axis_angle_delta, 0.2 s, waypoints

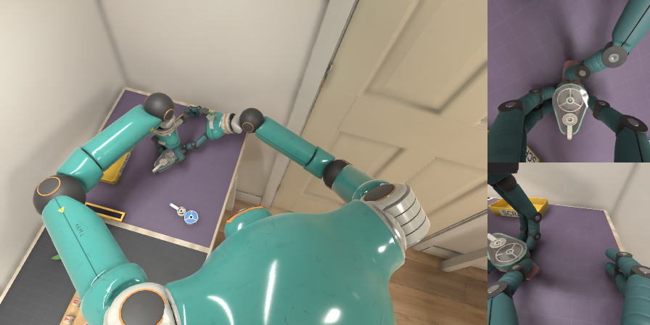R 581 2 26, 50 70 -51, 84 -52 11, 110, tips 0 -64 145, 12 63 147, -12 63 147. L 515 78 23, 0 0 -100, -93 -37 0, 44, tips 0 34 145, 12 -27 146, -12 -27 146. Base. Camera 1 140 917, 40 -26 -88, -42 -91 7

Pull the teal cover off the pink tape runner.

right position: 0.0 0.0 -1.6; rotation: -0.90 -0.43 -0.08 2.7; gripper: 11.0; thumb: 0.0 -0.1 0.1; index: 0.0 0.0 0.0; middle: 0.0 0.0 0.0
left position: 0.1 0.0 0.2; rotation: -0.93 -0.18 -0.31 1.6; gripper: 2.9; thumb: 0.0 -3.6 -1.4; index: 0.0 3.0 -1.1; middle: 0.0 3.1 -1.2
base: 0.0 0.0 0.0
